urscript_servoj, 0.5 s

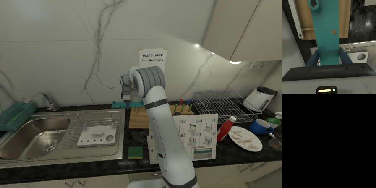R joints -18 40 83 0 57 -68, 648 193 1046, 1 0 -100, -100 5 -1, 59. Torso joints 589. Base. Camera 10 143 1634, 79 -6 -61, -8 -100 0
servoj([-0.3193, 0.7016, 1.4470, -0.0058, 0.9869, -1.1950])
rq_move(118)
set_torso([0.589])
set_base([0.000, 0.000, 0.0000])

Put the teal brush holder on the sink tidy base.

servoj([-0.4926, 0.6245, 1.4186, -0.0011, 1.0883, -1.0475])
rq_move(141)
set_base([0.000, 0.000, -0.0001])
